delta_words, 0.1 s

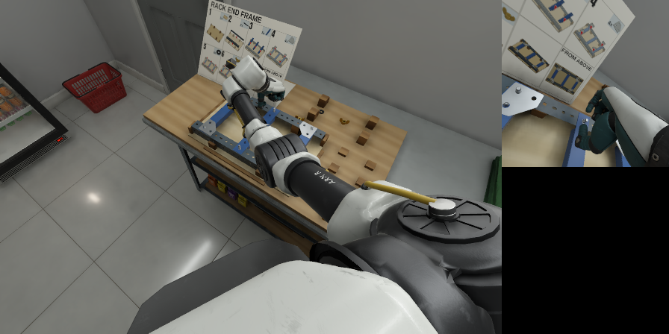R 64 596 658, 4 100 1, 69 -3 72, 14, tips 17 26 106, 18 67 107, 6 43 73, -10 40 66, -22 39 59. Base. Head -26 57. Camera 709, 0 85 53, 100 0 0

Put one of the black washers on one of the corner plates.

R up 1 near 1 tipaway 0 open 2t500499500i500502501m500500501r500500500l501500500 B472533443
